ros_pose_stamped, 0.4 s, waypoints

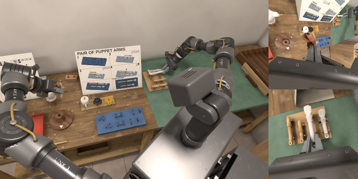R 480 -565 63, 28 45 -85, 85 -53 -1, 14. L 650 124 311, -11 -57 -81, -76 -48 44, 2. Base. Camera 49 292 1047, 38 -47 -80, -73 -68 5
right_pose: {position: {x: 0.4805, y: -0.5647, z: 0.0631}, orientation: {x: -0.842, y: -0.463, z: -0.241, w: 0.136}}
right_gripper: {position: 0.0136}
left_pose: {position: {x: 0.6501, y: 0.1236, z: 0.3108}, orientation: {x: 0.857, y: -0.415, z: 0.078, w: 0.295}}
left_gripper: {position: 0.0016}
base: {forward: 0.0000, left: 0.0000, turn_left: 0.000}

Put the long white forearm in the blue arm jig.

right_pose: {position: {x: 0.4797, y: -0.5632, z: 0.0406}, orientation: {x: -0.842, y: -0.463, z: -0.241, w: 0.136}}
right_gripper: {position: 0.0000}
left_pose: {position: {x: 0.6502, y: 0.1234, z: 0.3108}, orientation: {x: 0.857, y: -0.415, z: 0.078, w: 0.294}}
left_gripper: {position: 0.0000}
base: {forward: 0.0001, left: 0.0000, turn_left: 0.000}
